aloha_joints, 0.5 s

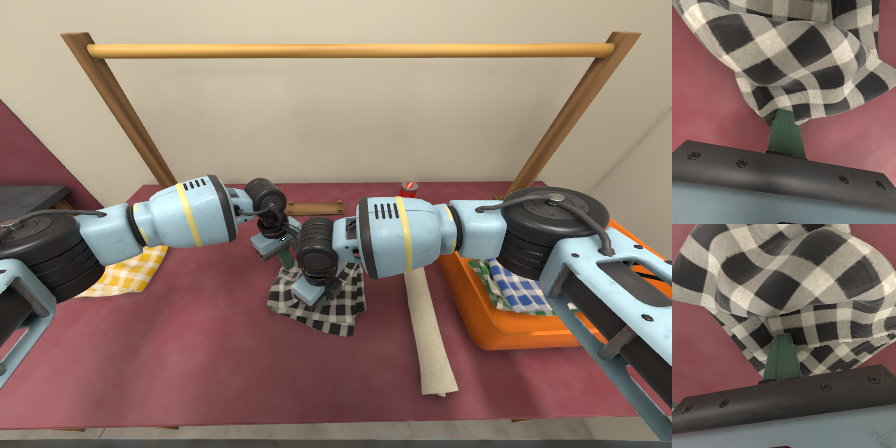R joints 111 8 -103 94 83 -74 35, 443 36 816, 2 3 -100, 80 -60 0, 0. L joints 106 28 -94 82 -91 80 98, 543 130 817, -10 -8 -99, -69 72 1, 0. Torso joints 406. Base. Head 0 45. Camera 195 0 1314, 71 0 -70, 0 -100 0
[1.853, 0.481, -1.634, 1.429, -1.583, 1.389, 1.705, 0.00, 1.943, 0.132, -1.803, 1.632, 1.441, -1.298, 0.603, 0.00, 0.406, 0.000, 0.000, 0.000, 0.001, 0.781]

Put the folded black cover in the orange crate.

[1.851, 0.479, -1.636, 1.425, -1.584, 1.388, 1.702, 0.00, 1.950, 0.189, -1.818, 1.715, 1.431, -1.291, 0.491, 0.00, 0.405, 0.000, 0.000, 0.000, 0.001, 0.782]
